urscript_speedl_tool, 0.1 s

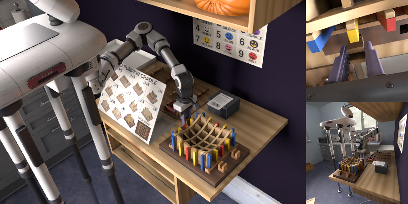R 51 956 1057, 0 100 0, -73 0 -68, 23. Base. Camera 1034, -7 62 78, 99 11 0

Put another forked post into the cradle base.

speedl(in_tool([0.000, 0.000, 0.054, 0.00, 0.00, 0.00]), a=5)
rq_move(255)
set_base([0.000, 0.000, 0.00])
